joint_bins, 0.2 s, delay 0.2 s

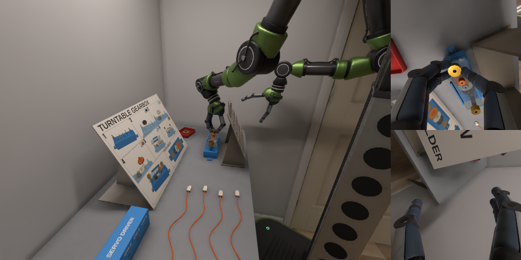R joints -15 -31 120 0 -83 0, 357 -146 172, 68 19 -71, 68 18 71, 126, tips 0 -75 146, 12 74 147, -12 74 147. L joints -21 20 54 15 -112 23, 466 42 81, 0 -1 -100, -100 -1 0, 16, tips 0 17 144, 12 -17 147, -12 -15 146. Torso joints 827. Base. Camera -22 749 443, 61 -69 -39, -75 -66 1

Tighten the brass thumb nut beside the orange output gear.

128 128 128 128 128 128 255 128 128 128 128 128 128 128 128 128 135 113 149 159 161 197 48 128 129 128 128 127 128 128 127 128 128 128 128 128
